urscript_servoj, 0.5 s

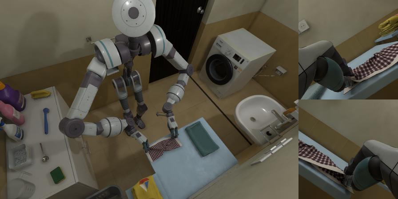R joints 77 52 -123 118 -44 -79 123, 576 -193 825, 68 3 -74, 73 5 68, 0, tips 20 50 153, 32 62 155, 5 61 154. L joints 36 44 -68 114 -47 -48 93, 607 57 826, 64 -18 -75, -72 18 -67, 0, tips 20 -48 154, 31 -62 155, 6 -60 154. Torso joints 535. Base. Camera 851 -450 2055, -45 36 -82, 55 83 6
servoj([1.3426, 0.9153, -2.1522, 2.0585, -0.7615, -1.3807, 2.1423]) # right
rq_move(255) # right
set_thumb([0.020, 0.050, 0.153]) # right
set_index([0.032, 0.062, 0.155]) # right
set_middle([0.005, 0.061, 0.154]) # right
servoj([0.6241, 0.7642, -1.1793, 1.9810, -0.8129, -0.8364, 1.6145]) # left
rq_move(255) # left
set_thumb([0.020, -0.048, 0.154]) # left
set_index([0.031, -0.062, 0.155]) # left
set_middle([0.006, -0.060, 0.154]) # left
set_torso([0.535])
set_base([0.000, 0.000, 0.0000])

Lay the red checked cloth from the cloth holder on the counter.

servoj([1.3445, 0.9167, -2.1499, 2.0535, -0.7613, -1.3748, 2.1440]) # right
set_thumb([0.025, 0.079, 0.141]) # right
set_index([0.029, 0.042, 0.146]) # right
set_middle([0.007, 0.051, 0.150]) # right
servoj([0.6164, 0.7871, -1.1662, 1.9765, -0.8187, -0.8158, 1.6323]) # left
set_thumb([0.025, -0.077, 0.141]) # left
set_index([0.028, -0.042, 0.145]) # left
set_middle([0.007, -0.051, 0.149]) # left
